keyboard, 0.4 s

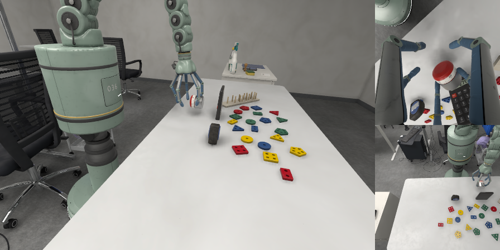R 16 304 861, 12 99 -3, 96 -13 -25, 103, tips 0 -54 191, 51 -17 191, 35 48 192, -35 48 192, -51 -17 191. Camera 365, 2 45 89, 100 -4 0

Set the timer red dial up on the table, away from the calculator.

> r10 x16 middle -3 -3 0 ring 3 -4 0
